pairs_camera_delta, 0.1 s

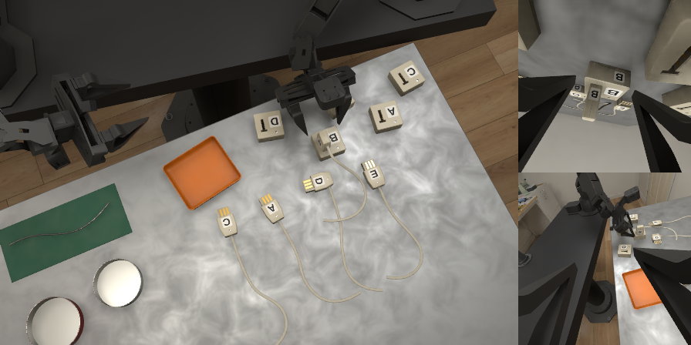R -205 -110 906, 79 -30 54, 49 84 -25, 66. L 126 -94 1116, 22 77 60, 94 -33 7, 66. Camera 1096, -2 -27 -96

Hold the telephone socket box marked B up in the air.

R: position x=+0 y=+0 z=+0 | L: position x=+3 y=+13 z=+12
